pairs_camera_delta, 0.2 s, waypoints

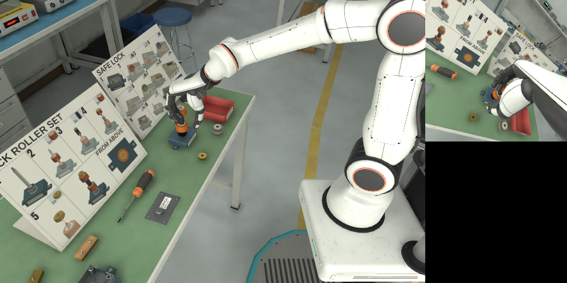R -85 -71 1055, 0 72 70, -86 -35 36, 47, tips 22 32 177, 34 100 178, 9 100 178, -14 57 94, -30 55 84. Camera 1654, 0 -73 -69

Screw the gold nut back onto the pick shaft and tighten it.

position x=+36 y=+56 z=+27 rotation rx=-0.7 ry=-7.6 rz=-7.1 grip=-3 thumb thumb_x=-1 thumb_y=+2 thumb_z=+0 index index_x=+0 index_y=+0 index_z=+0 middle middle_x=+0 middle_y=-1 middle_z=+0 ring ring_x=+0 ring_y=+0 ring_z=+0 little little_x=+1 little_y=+0 little_z=+0
